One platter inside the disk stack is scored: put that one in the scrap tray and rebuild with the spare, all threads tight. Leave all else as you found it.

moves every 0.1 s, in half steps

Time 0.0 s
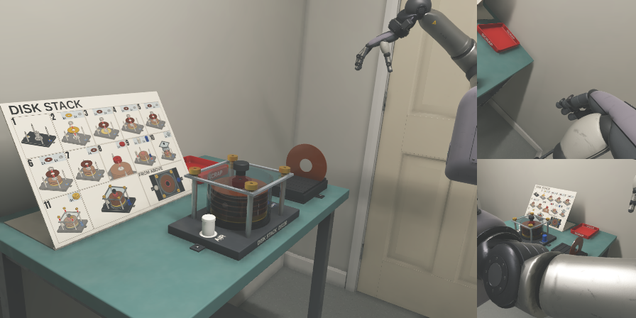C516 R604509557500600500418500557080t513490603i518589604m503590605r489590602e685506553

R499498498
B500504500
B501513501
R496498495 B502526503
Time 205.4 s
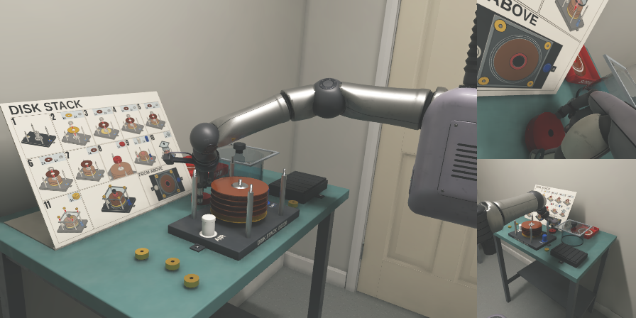C516 R480593486500600500496500600028t512510605i513566605m505537559r492534553e553525471

R502430499r500500498
R503402498t502521496m500500497r500500498
R503374498
R505362494500496500500m500500498r500500498
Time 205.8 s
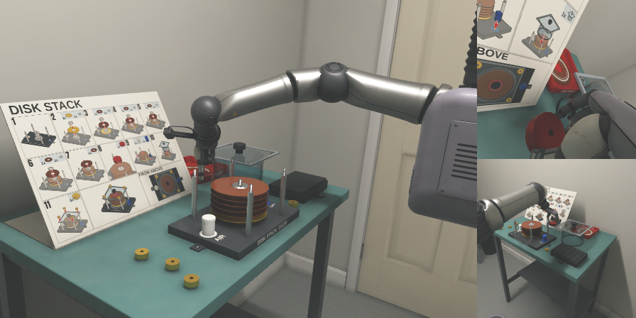C516 R481575486500600500496500600028t512511604i513566605m505537556r492534550e555516473

R516364478500480500500i502478495m500500498r500500498
R532382459500462500500
R547424440500444500500
R558464427500432500500m500501498r500501499
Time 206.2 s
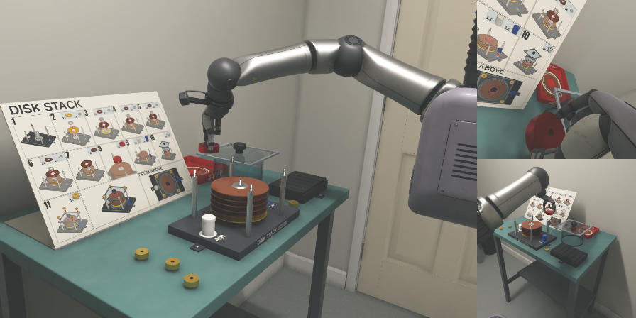C516 R486557478500600500472500596028t512511604i512566605m505537554r492534549e563501478

R563494421500426500500
R563506418499424498500e564478552
R565510417499424498500e559490549
R562512419499424498500r500501499
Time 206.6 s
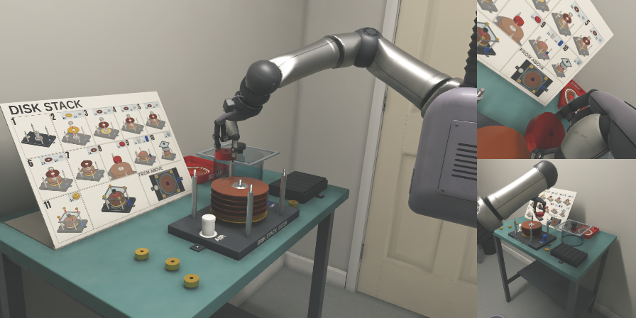C516 R496558466500600500436500577029t512511604i512566605m505538552r492535548e575496487

R558520427500432500500
R548530437500442500500
R530538460499464498500
R514540479
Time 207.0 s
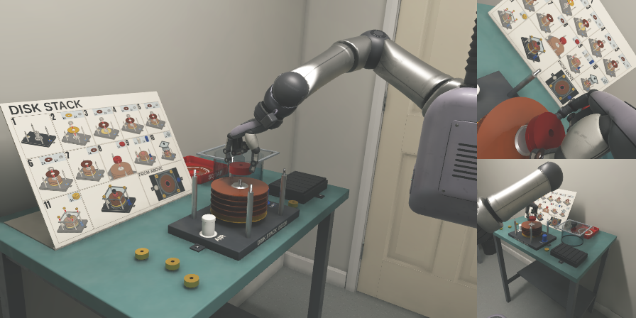C516 R505563455500600500412500548029t512511604i512566605m505538552r492536547e581496492

R502528493499496498500
R500514497
hold
hold
Rt500521496
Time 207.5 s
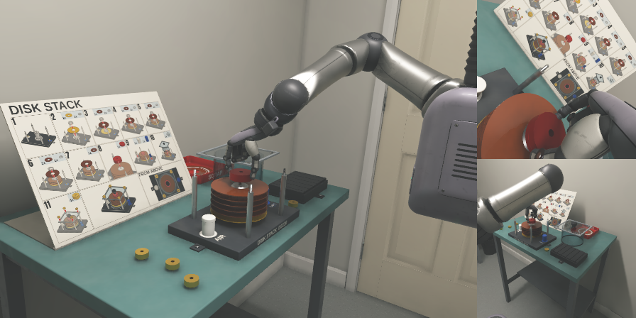C516 R505566455500600500412500547029t512511604i512566605m505538552r492536547e580498492

R499500498
R499502498
R499506498
R499508498
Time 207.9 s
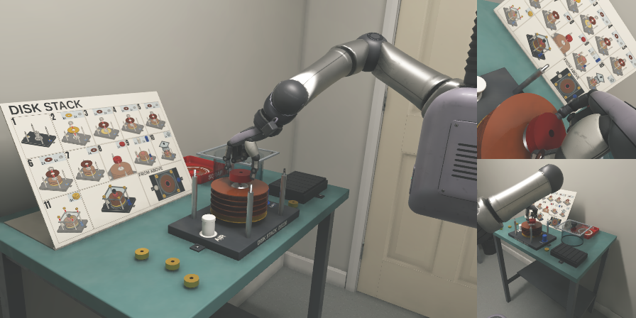C516 R505567455500600500412500547029t511511604i512566605m505538552r492536547e580498492

R499508498
R499506498
R500504497
R500504497
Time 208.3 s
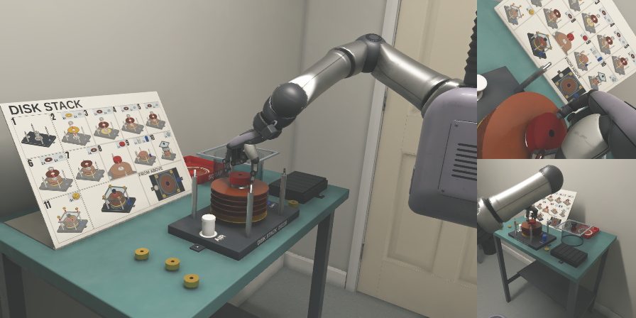C516 R505568455500600500412500547029t511511604i512566605m505538552r492536547e579499492

R500504497
R499504498
R500504500
hold
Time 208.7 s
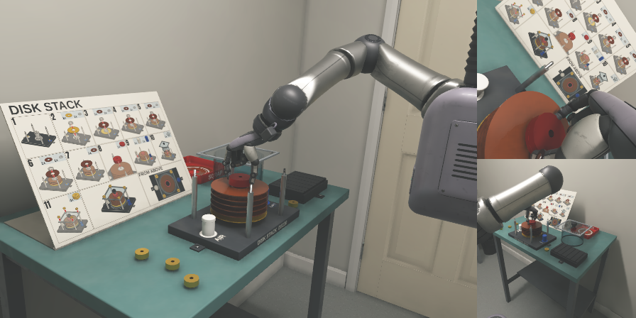C516 R505569455500600500412500547029t511510604i512566605m505538552r492536547e579499492

hold
Rt501516498i502484497
Rt501505500i501495500
Rt500499500i500501500
Rt500498500i500502500
Rt500497500i500503500
Rt500496500i500504500
Rt500492500i500509500m500499504r500499504
